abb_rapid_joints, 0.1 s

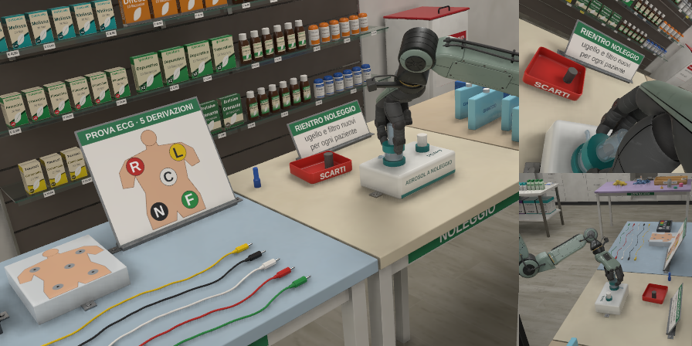R joints -40 5 103 -34 -93 62, 508 223 970, -1 0 -100, 88 -48 -1, 42, tips 20 25 148, 31 86 150, 7 86 150, -14 49 74. Torso joints 816. Base. Camera -396 1202 1452, 77 -51 -37, -59 -80 -12
MoveAbsJ [-40.2,5.2,103.3,-33.8,-93.1,62.2], vmax, fine, tool0;
g_MoveTo 42.2;
Set_thumb [20.2,25.2,148.1];
Set_index [30.9,86.5,149.7];
Set_middle [7.4,86.5,149.5];
Set_ring [-13.6,48.9,74.2];
Set_torso [816.0];
Set_base [0.0,0.0,0.0];

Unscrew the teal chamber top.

MoveAbsJ [-36.7,0.8,108.7,-26.5,-83.2,44.3], vmax, fine, tool0;
g_MoveTo 27.6;
Set_thumb [22.8,58.8,138.0];
Set_index [28.9,67.4,144.7];
Set_middle [7.8,68.7,143.6];
Set_ring [-13.6,49.9,71.2];
Set_base [-0.2,0.0,0.0];
